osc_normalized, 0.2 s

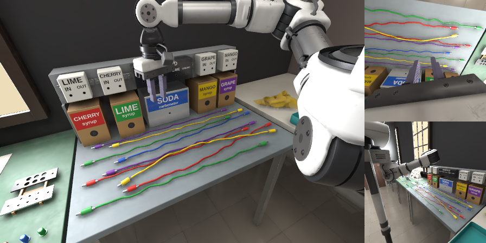R 669 119 285, 6 1 -100, -32 95 -1, 29. Base. Camera 184 253 499, 77 -34 -54, -43 -90 -5

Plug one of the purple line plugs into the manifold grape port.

[0.194, 0.237, -0.201, 0.022, -0.077, 0.181, 0.48, 0.000, 0.000, 0.000]
